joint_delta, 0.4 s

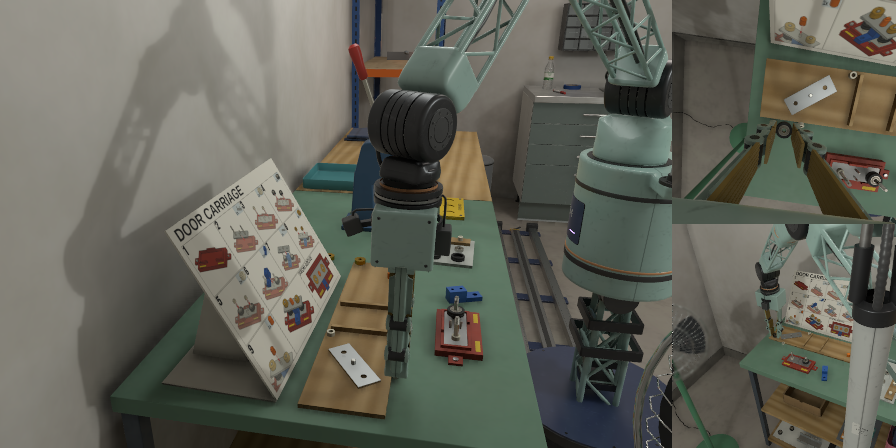R joints -57 56 76 0 46 57, 549 796 873, 1 2 -100, 0 -100 -2, 31. Torso joints 146. Base. Camera 505 1465 1338, 19 -91 -36, -98 -20 -1

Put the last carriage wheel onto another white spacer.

R502427644500444498491 B500500500
